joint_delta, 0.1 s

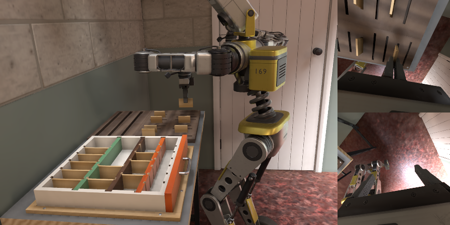R joints 93 97 -67 126 106 -111 32, 270 -395 210, 0 0 -100, 0 -100 0, 110. L joints 92 22 -95 118 89 -85 121, 327 29 79, 0 0 -100, 44 -90 0, 5. Torso joints 388. Base. Camera -431 1212 455, 57 -77 -30, -82 -58 -6

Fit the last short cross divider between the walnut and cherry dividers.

R500500500500500499501500 L522581522558531478476495 B500500500
